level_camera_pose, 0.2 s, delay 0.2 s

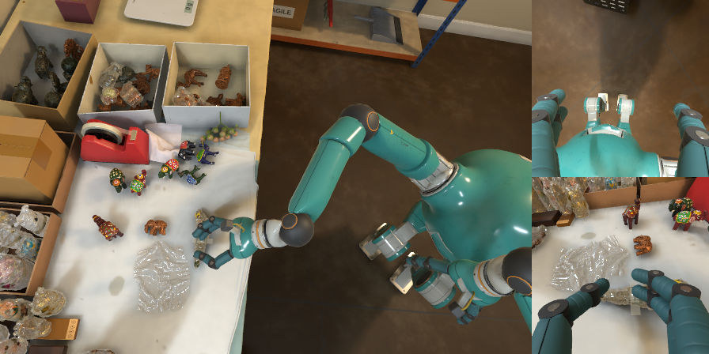R -54 771 172, -83 56 -3, 1 7 100, 26, tips 0 -22 146, 12 22 147, -12 22 147. L 455 695 76, 0 100 0, -65 0 76, 126, tips 0 75 145, 12 -74 147, -12 -74 147. Camera 825, 11 91 41, 99 -12 0
R486693293417556497501507600026t500500500i500500500m500500500 L614674269500600500435500576126t500500500i500500500m500500500

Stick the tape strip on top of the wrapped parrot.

R491679299428569497502506600026i500501501m500499500
